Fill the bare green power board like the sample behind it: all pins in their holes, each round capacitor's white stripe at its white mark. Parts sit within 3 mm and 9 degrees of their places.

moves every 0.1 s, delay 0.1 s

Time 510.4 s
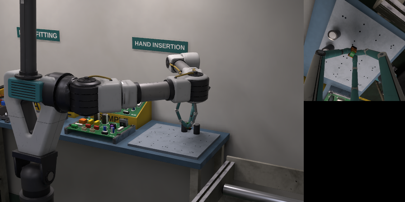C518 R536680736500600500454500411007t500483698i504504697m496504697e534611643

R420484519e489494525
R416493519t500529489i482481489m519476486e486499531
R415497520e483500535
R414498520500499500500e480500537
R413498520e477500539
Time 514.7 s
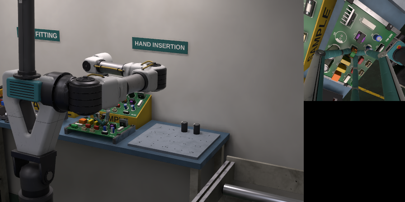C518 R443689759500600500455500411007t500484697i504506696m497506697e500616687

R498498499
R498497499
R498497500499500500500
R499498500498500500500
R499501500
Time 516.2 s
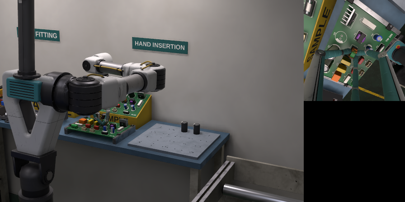C518 R443690759500600499455499411007t500485697i504506696m497506697e499616688

hold
hold
hold
hold
R499500499
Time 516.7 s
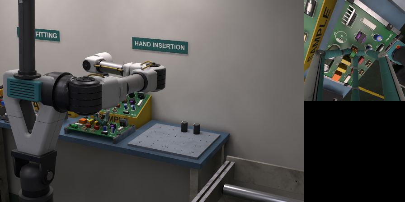C518 R443689759500600498455498410007t500484697i504506696m497506697e499616688

R499498498499500500500
R498497498499501500500
R498496499499503500500
R497497500500504500500
R498498500500504500500
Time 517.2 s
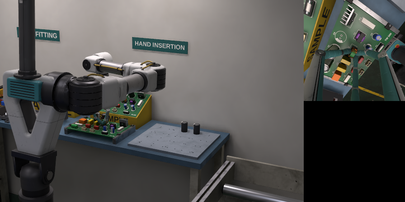C518 R442689759500600497454497411007t500484697i504506697m497506697e499616688

hold
R499501500
R499502499
R499503499
R499504499
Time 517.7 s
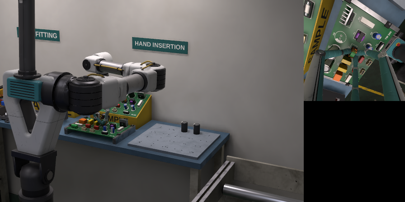C518 R442689759499600497452497413007t500484697i504506696m497506697e499616688

R499505499
R499507500
R499509500
R499512500
R499512499
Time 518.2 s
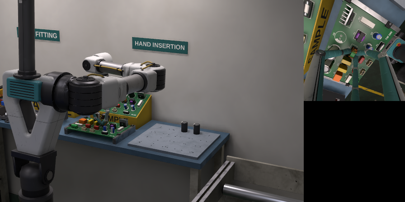C518 R442689759499600498452498413007t500484697i504506696m497506697e499616688

R499512499
R499500501500500500500
R499500500
hold
hold
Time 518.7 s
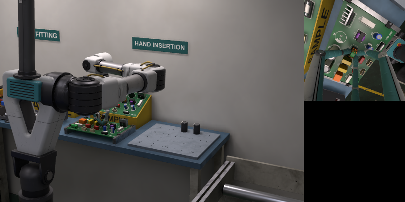C518 R442689759499600498452498413007t500485697i504506696m497506697e499616688

hold
hold
R499501499
R499499499499500500500
R499497499
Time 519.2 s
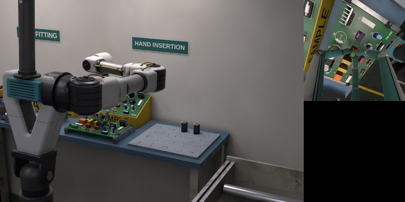C518 R442689759499600498452498413007t500484697i504506696m497506697e499616688

R501497499499499499500
R502497500500497499500
hold
R501499500
R500501499
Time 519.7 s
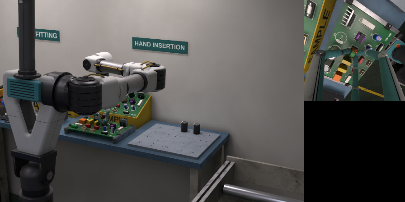C518 R443689759500600498453498412007t500484697i504506697m497506697e499616688

R499502499500500500500
R499503499
R499504500
R499506500
R499508500
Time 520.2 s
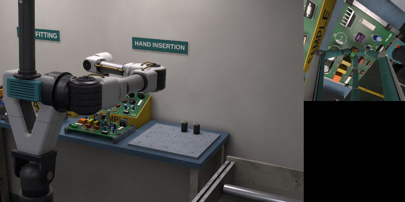C518 R443689759500600498454498411007t500484697i504506696m497506697e499616688

R499510499
R499512499
R499513499
hold
R499500501
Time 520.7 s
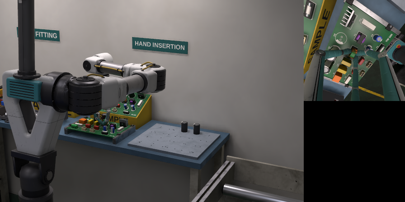C518 R443690759500600499454499411007t500485697i504506696m497506697e499617688

R499500500
R499500500
hold
hold
hold
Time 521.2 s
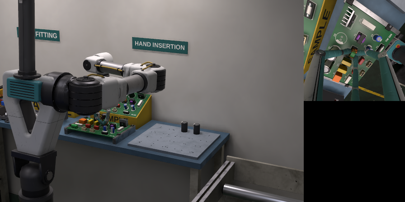C518 R443689759500600498454498411007t500484697i504506696m497506697e499617688

hold
R498499499
R498497499
hold
R497497500
hold
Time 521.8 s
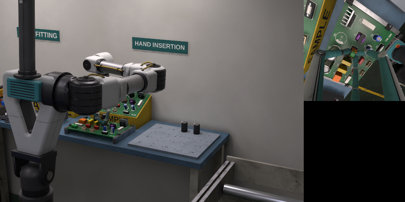C518 R443689759500600498454498411007t500484697i504506697m497506697e499616688

R498499500500501500500
R499501500
R499502500
R499504500
R499505499
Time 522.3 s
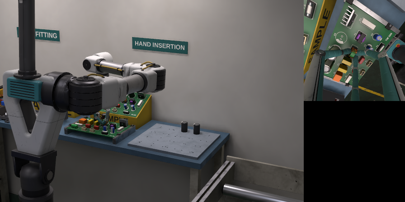C518 R443689759500600498453498412007t500484697i504506697m497506697e499617688

R498505499
R499505499
R499505500
R499504500
R499504500
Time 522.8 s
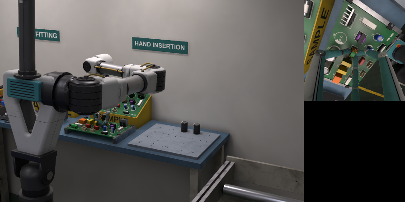C518 R443691759500600498453498412007t500484697i504506696m497506697e499618688

hold
hold
R499501500
R499500500t500519494i481486490m520485489
Rt500507498i493495497m507495497
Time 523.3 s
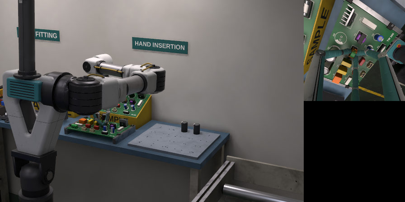C518 R443691759500600498453498412007t500484697i504506697m497506697e499618688

Rt500499500i501500500m499500500
R499500499t500499500i501500500m499500500
Rt500498500i501500500m499500500
Rt500498500i501500500m499500500
Rt500494500i506503500m494502500
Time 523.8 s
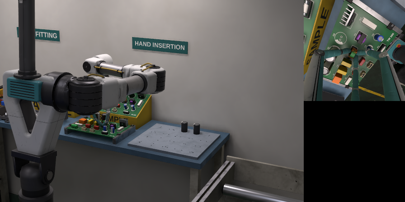C518 R443691759500600498453498412013t500481697i506508697m495508698e499618688

Rt500492501i511504501m488504501
Ri511503502m488504501
Rt500498502i508501502m491502501
Rt500502501
R498498499t500503501
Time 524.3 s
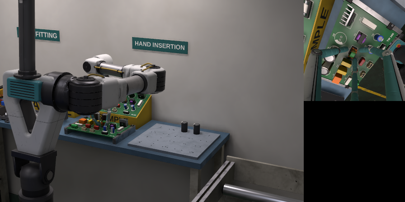C518 R443691759500600498453498412034t500474699i519511699m481512699e499618688

R498496498
R498489498
R501481499t500499500i502501500m498501500
R512470499500505500500
R527464498500512500500
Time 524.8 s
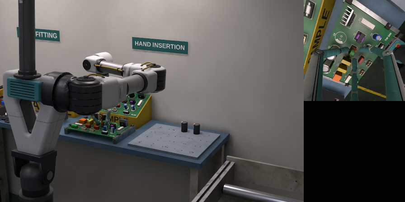C518 R443688759500600498453498412035t500476700i520512699m480512699e499617688

R548469496500520500500e526483481
R566480495500527499500
R576491493500532499500
R581496493500534499500
R583498493501535499500
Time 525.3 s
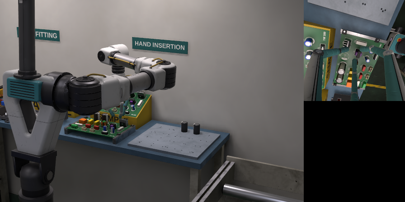C518 R464679758500600498429498430036t500475700i521512699m479513699e509612680

R583499493501534499500e529499469
R583499493500534499500
R583499493500534499500
R583498493500535499500
R583499493501535499500
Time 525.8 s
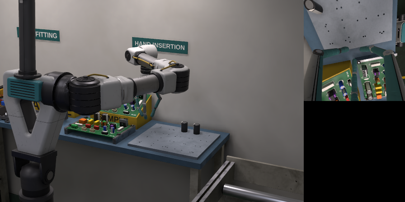C518 R497679755499600499405499469036t500475700i521512699m479513699e520611668

R583499492501535499500e513499482
R583499492500534499500e509498486
R583498492500534499500e505497493
R582499493500534499500e501499499
R577502493501533499500e499501502
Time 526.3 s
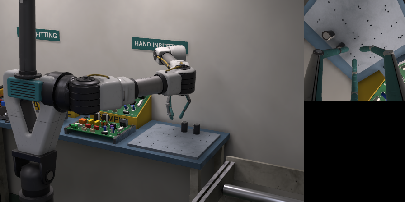C518 R529679753499600499401499515036t500475700i521512699m479513699e525611661

R569507493501530499500e496503507
R548512495501521499500
R527515497
R510512499
R502507499
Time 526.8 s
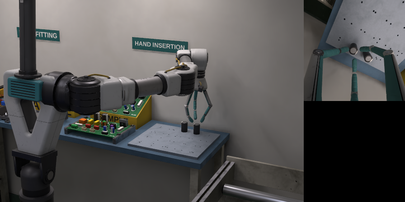C518 R551683751499600500411499545036t500475700i521512699m479513699e525612662

hold
hold
hold
hold
R498506500
R498513500499500499500
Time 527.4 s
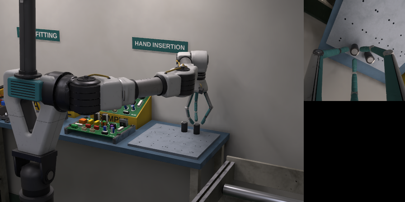C518 R552685751500600500411500546036t500475700i521512699m479513699e525613662

R498516500
R498514500
R498509499
Rt500503500i498499500m502499500
Rt500505500i496498500m503498500
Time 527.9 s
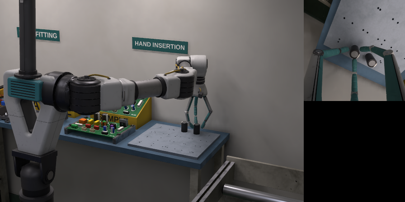C518 R552690751501600500411501545036t500475700i521512699m479513699e524615663

R499499499t500505500m503498500
Rt500505500i496498500m503498500
Rt500505500i496498500m503498500
Rt500501500i501500500m499500500
Rt500510497i488492496m512493496
Rt500520492i475485489m525485490
Rt500528488i466480483m534480484
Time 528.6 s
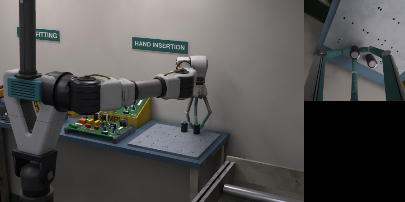C518 R552690751501600500411501545026t500482700i517510699m482511699e524616663

hold
R498497499t500525490m533479484
R498492499
R498483499
R495468500
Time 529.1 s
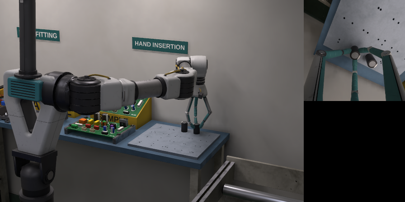C518 R552690751501600499411501545023t500484698i516510699m483511699e524615663

R488455501
R470448505e499477502
R451450508e498478503
R432464511e496485505
R421478513e493493509
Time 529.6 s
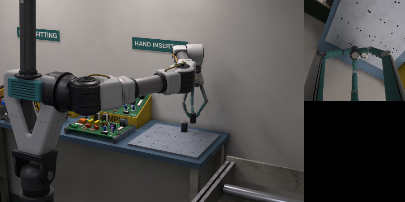C518 R543674753501600500411501546023t500484698i515510699m483511699e524608662

R415490515e490498513
R413496515500500501500e488501516
R412498515e484501522
R412498515e481501524
R412498515e477501527
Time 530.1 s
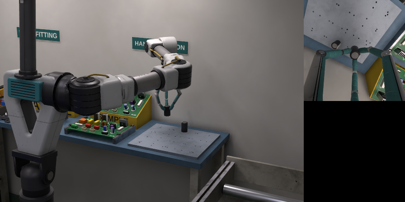C518 R514671758501600500411501546023t500484698i515510699m483511699e521607667

R412499515e474501529
R412499515t500524491i466481484m533478483e470501531
R412499515e467501532
R412500515e463501533
R415505514e461504533
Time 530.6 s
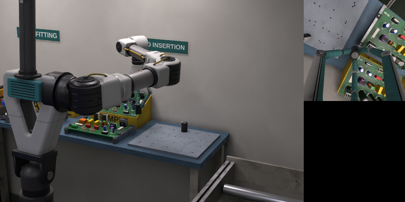C518 R481670764501600500411501546023t500484698i515510699m483511699e511606678

R428517512500500501500e465510528
R445530509
R467534505
R483530502
R493519500
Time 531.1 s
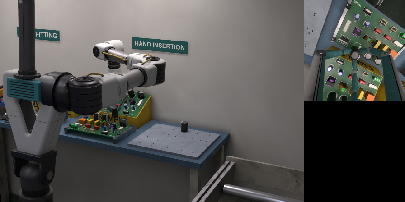C518 R454679769500600500411500546023t500484698i515510699m483511699e498612689

R497510499
hold
hold
hold
hold
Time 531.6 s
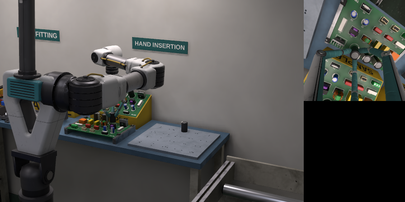C518 R453683769500600500411500546023t500484698i515510699m483511699e498613689

hold
R500501499501501500500
R500502499t500523492m534479483
R500503499
R499503499
R499504499
R499504499
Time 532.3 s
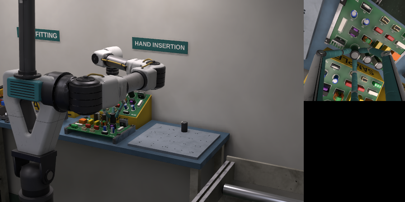C518 R453684769499600501411499546023t500484699i515510699m483511699e498614688

R499505499
R499505500
R499506500
R499506500
hold
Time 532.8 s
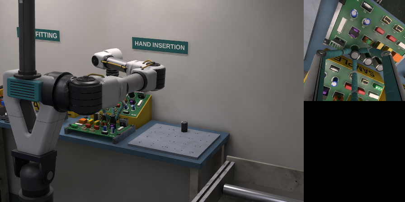C518 R453686769499600501411499546023t500484699i515510699m483511699e498615688

hold
hold
R499502500
R499500500t500518494i474486489m526484489
R499499500t500506498i491495497m509495497
Rt500499500i501500500m499500500
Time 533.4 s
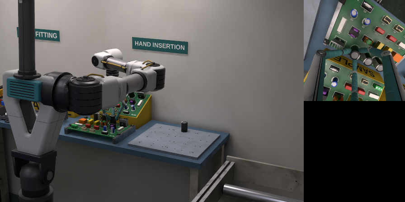C518 R453686769499600501411499546023t500484699i515510699m483511699e498616688

Rt500499500i501501500m499501500
Rt500499500i501501500m499501500
Rt500498500i501501500m499501500
Rm498501500
Rm499500500
Rm501499500
R498498500
R497497501t500499500
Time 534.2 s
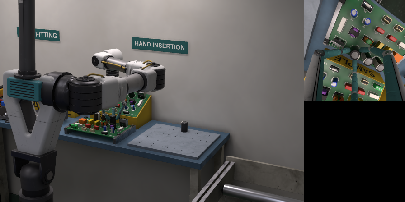C518 R453687769500600501411499546030t500480699i519512699m481512699e498615688

R497489501t500498500i501500500m499500500
R501480500500501499500t500497500i502500500m498500500
R515468497500506499500e507482496
R533463494500512499500t500498500e516480489
R555470491500520500500e527484480
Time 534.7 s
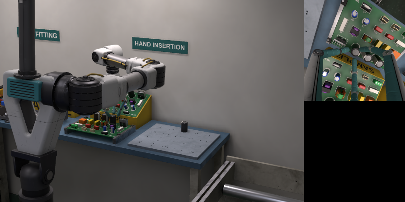C518 R455680769500600501413500549034t500477699i520512699m480512699e498613688

R571482489499525500500i501500500e532492474
R581492488499529501500m499500500e534498471
R585497488499530500500e532500470
R586498488500531500500e529500472
R586498487500531500500e526500473
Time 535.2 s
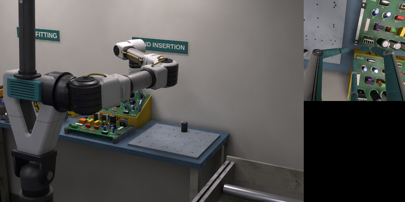C518 R484675766500600500434500575035t500476699i521512699m479512699e510609679

R586498487500531500500
R587498487500531499500
R587499487500531499500
R585501487500530499500
R576511488500527499500e506504493
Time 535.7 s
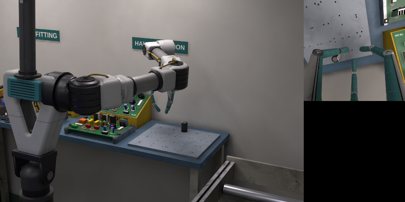C518 R517675761500600500471499596035t500476699i521512699m479512699e519609669

R562522490500523499500
R541528493500515499500
R521526496
R507517498
R501509499
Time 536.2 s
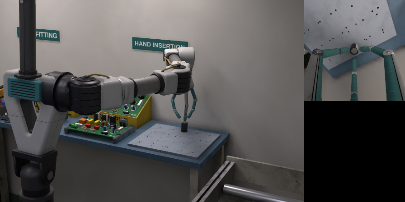C518 R538683758500600500495500600035t500476699i521512699m479512699e521612667

R499503499
hold
R498499499500500500500
hold
R498499499
R498505500500501500500
R498512500
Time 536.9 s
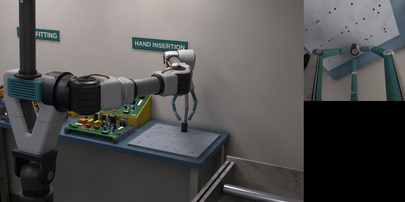C518 R538685758500600500495500600035t500476699i521512699m479512699e521613666

R498515500
R499514500
R499509500
Rt500501500i498499500m502499500
Rt500503500i496498500m503498500
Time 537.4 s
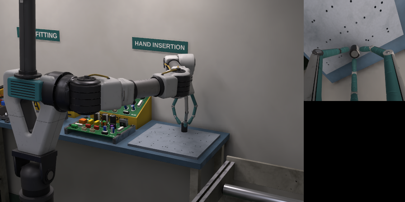C518 R538690758500600500496500600035t500476699i521512699m479512699e521616667

R498499499
Rt500503500i496498500m503498500
Rt500503500i496498500m503498500
Rt500503500i500500501m503498500
Rt500503499i494496498m506497498
Rt500513495i480489492m518490493
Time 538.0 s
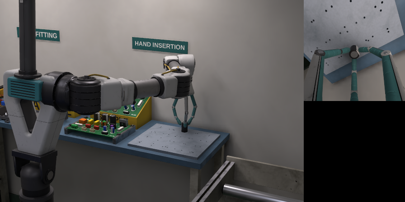C518 R538690758500600500496500600027t500480699i518510700m483510699e521616667

Rt500518494i474485489m524487490
Ri476486490m523487491
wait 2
R499497499m522488491
R498492499
R498484499
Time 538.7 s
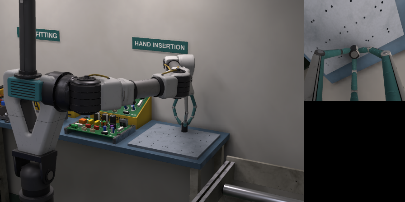C518 R538690758500600500496500600024t500481698i516509699m484509699e521616667

R495470500
R491456501e498479505
R477446505
R460443508
R441454513
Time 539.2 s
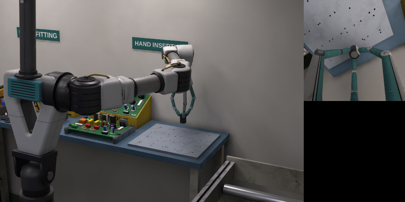C518 R535677759500600501496499600024t500481698i516509699m484509699e521611667

R428468515e485487518
R421483517e481493523
R417492518e478496525
R415496518e475499527
R415498518e472500529
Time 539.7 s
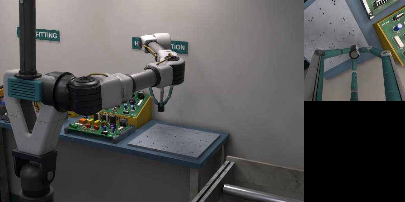C518 R507667766501600500496500600024t500481698i516509699m484509699e516605673

R415499518e468500531
R415499519e464500532
R415499519t500516495i477485490e460500532
R415499518e457500532
R415499518e452500533
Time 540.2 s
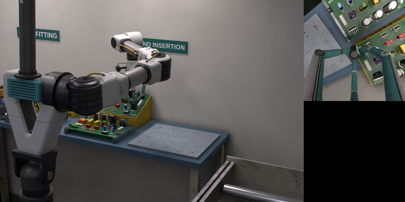C518 R475667773501600500496500600024t500481698i516509699m484509699e503605684

R415499518500499501500e448499532
R415499518
R416500518
R418506518
R423514517
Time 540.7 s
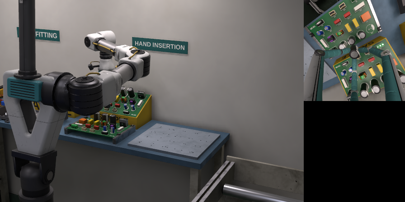C518 R443667781500600500495500600024t500481698i516509699m484509699e483604696

R439527513e448513517
R457537509
R476538504
R488532501
R495520500
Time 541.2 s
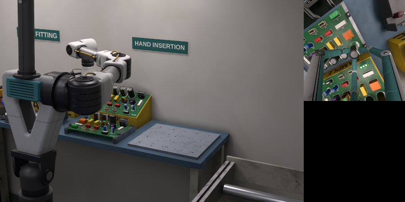C518 R423679785500600500495500600024t500481698i516509699m484509699e465609703

R498510499
hold
hold
hold
hold
hold
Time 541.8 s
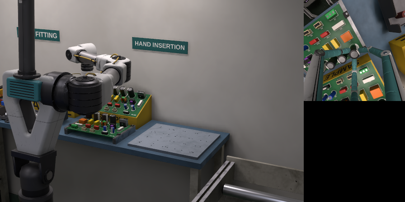C518 R422683785500600500495500600024t500481698i516509699m484509699e465612703

hold
R499499499500501499500
R499500500
R499501500500502500500
R499502500500501500500
R499503499
R499504499
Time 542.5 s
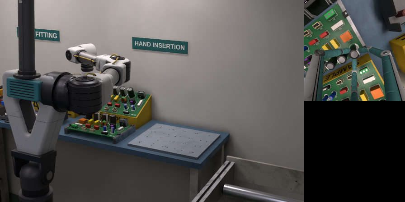C518 R422684786500600500496500600024t500481698i516509699m484509699e464613703

R499505499
R499505499
R499506499
R499506499
R499505499
